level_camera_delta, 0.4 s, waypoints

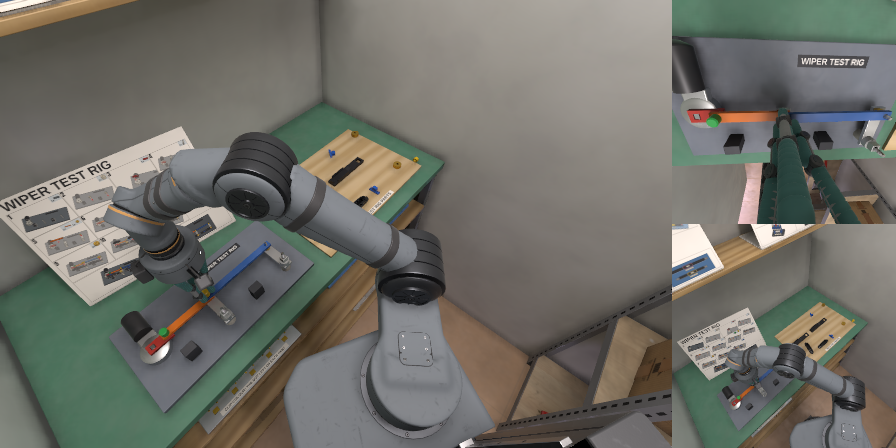R -312 663 308, 0 100 0, -7 0 100, 16. Camera 739, 0 79 61, 100 0 0

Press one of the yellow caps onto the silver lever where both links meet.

R500506500499500500484
